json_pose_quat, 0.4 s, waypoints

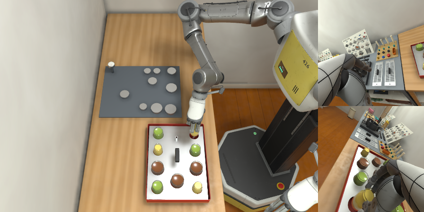R 493 0 122, 0 0 -100, 53 85 0, 26, tips 15 27 134, 26 69 136, 7 70 135, -11 47 60. L 384 449 362, 0 0 -100, -95 -30 0, 104, tips 9 10 133, 25 -112 135, 6 -113 135, -11 -113 131. Base. Camera 809 595 1268, -13 -54 -83, -97 24 0
{"right": {"position": [0.493, 0.000, 0.122], "rotation": [0.000, -0.277, -0.961, -0.002], "gripper": 0.026, "thumb": [0.015, 0.027, 0.134], "index": [0.026, 0.069, 0.136], "middle": [0.007, 0.070, 0.135], "ring": [-0.011, 0.047, 0.060]}, "left": {"position": [0.384, 0.449, 0.362], "rotation": [0.002, 0.805, -0.593, 0.000], "gripper": 0.104, "thumb": [0.009, 0.010, 0.133], "index": [0.025, -0.112, 0.135], "middle": [0.006, -0.113, 0.135], "ring": [-0.011, -0.113, 0.131]}, "base": [0.000, 0.000, 0.000]}

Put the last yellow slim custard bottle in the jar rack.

{"right": {"position": [0.492, 0.001, 0.106], "gripper": 0.011, "thumb": [0.015, 0.049, 0.128], "index": [0.024, 0.057, 0.132], "middle": [0.006, 0.060, 0.131]}}
